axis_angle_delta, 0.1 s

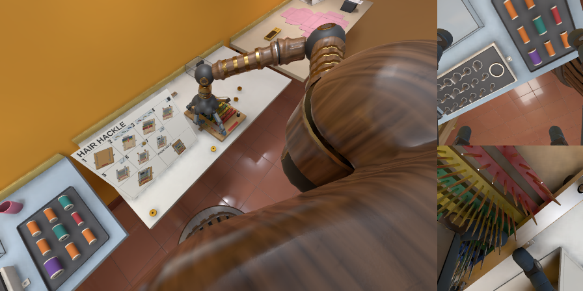R 589 -290 40, 0 7 -100, -26 96 7, 18, tips 0 -19 162, 134 0 167, 0 19 162, -135 0 167. L 413 621 336, 0 0 -100, 50 -87 0, 195, tips 0 110 179, 110 0 179, 0 -110 179, -110 0 179. Base. Camera 88 -35 767, 40 -27 -88, -56 -83 0

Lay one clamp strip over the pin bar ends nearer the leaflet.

right position: 0.0 0.0 -0.2; rotation: 0.99 0.14 -0.05 0.1; gripper: 1.8; thumb: 0.0 -0.2 0.0; index: -0.2 0.0 0.1; middle: 0.0 0.1 0.0; ring: 0.2 0.0 0.1
left position: 0.0 0.0 0.0
base: 0.0 0.0 0.0
